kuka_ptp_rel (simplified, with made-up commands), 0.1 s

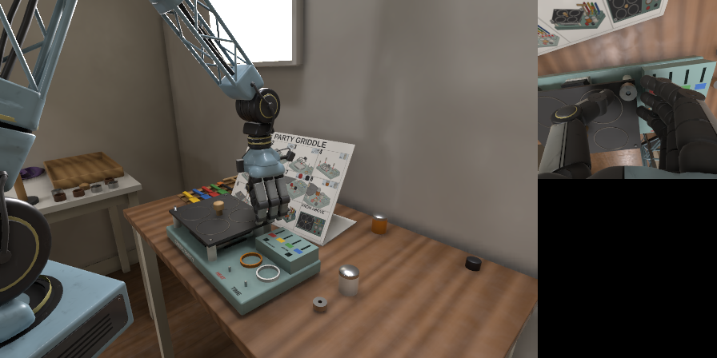R joints -1 25 -21 119 11 40 103, 586 -169 118, -2 -2 -100, -65 -76 3, 44, tips 0 -34 176, 30 29 178, 0 33 178, -30 28 177. Torso joints 468. Base. Camera -104 -478 484, 87 36 -34, 38 -93 -3

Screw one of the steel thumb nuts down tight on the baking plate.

PTP_REL {A1 2.21, A2 -0.29, A3 2.35, A4 0.12, A5 -1.39, A6 -0.32, A7 -8.95}
GRIP(41.4)
